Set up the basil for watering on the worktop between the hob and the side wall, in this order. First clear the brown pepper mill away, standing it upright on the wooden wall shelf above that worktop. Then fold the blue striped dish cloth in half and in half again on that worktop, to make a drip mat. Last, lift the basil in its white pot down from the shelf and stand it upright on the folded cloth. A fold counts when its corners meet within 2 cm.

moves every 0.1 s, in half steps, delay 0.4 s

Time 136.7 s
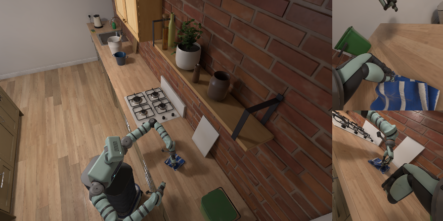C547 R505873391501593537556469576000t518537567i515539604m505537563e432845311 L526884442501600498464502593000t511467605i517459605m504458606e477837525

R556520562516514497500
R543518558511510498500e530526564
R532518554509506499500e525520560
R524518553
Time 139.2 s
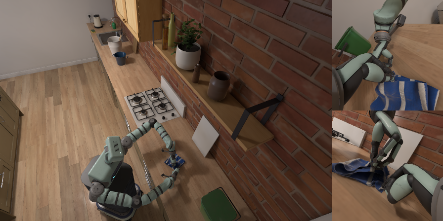C547 R535894434509581558569453556000t518537567i515539604m505537563e454867356 L526884442501600498464502593000t511467605i517459605m504458606e477837525

R495494496
hold
R494494498
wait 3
R496500501
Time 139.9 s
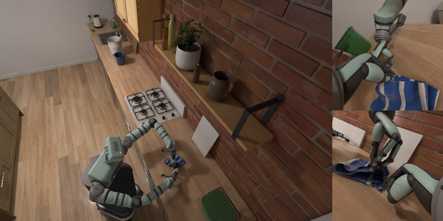C547 R535894434509581558569453555000t518537567i515539604m505537563e454867355 L526884442501600498464502593000t511467605i517459605m504458606e477837525

R496504501
R496504501
R496502499
R494500498
hold
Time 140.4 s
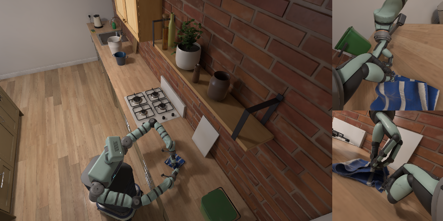C547 R534894434509581558569453556000t518537567i515539604m505537563e454867355 L526884442501600498464502593000t511467605i517459605m504458606e477837525

hold
hold
R499498496
R503500491i500501500
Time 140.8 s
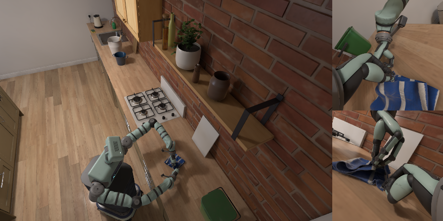C547 R534895434509581558569453556000t518537567i515540604m505537563e454868356 L526884442501600498464502593000t511467605i517459605m504458606e477837525

R507502487498500499500
R507502487i500502501
R507504486
R507504486i499503501
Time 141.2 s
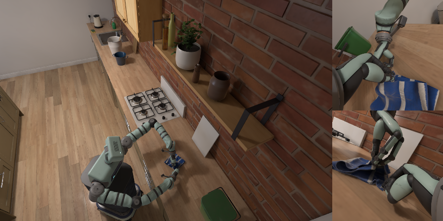C547 R535896433509581558569453556000t518537567i514540604m505537563e454868356 L526884442501600498464502593000t511467605i517459605m504458606e477837525

R504504489i499501500
hold
Ri500498499
Ri500497499
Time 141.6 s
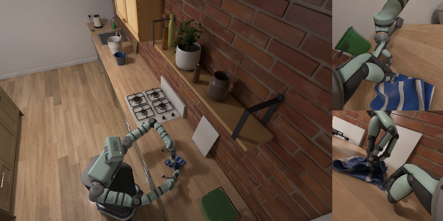C547 R537896431509582557568453556000t518537567i515541605m505537563e454868357 L526884442501600498464502593000t511467605i517459605m504458606e477837524

Ri501496499
Ri501495499 L499498497501498498500
L498502493499494497500
Ri500495498 L500506489496488499500
R497502497i500495498 L500508487494484498500
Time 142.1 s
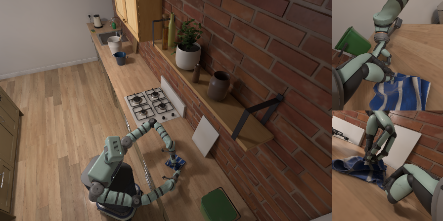C547 R537896430509581557568453556000t518537567i514543605m505537563e454869358 L526884442501600498464502593000t511467605i517459605m504458606e477837524

R497502497i500495498 L498510487493482495500
L498510487493482495500
R496502499i500496499 L498510487493482495500
L496510486495482496500
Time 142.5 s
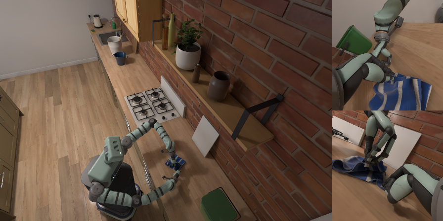C547 R537896430509581557568453556000t518537567i514542605m505537563e454869358 L526885441502600497460503591000t511467605i517459605m504458606e477837524

Ri500497499 L498510487495482496500
Ri500498499 L498510487495484496500
R496500499 L501508492494486498500
Ri500499499 L505506498496490499500
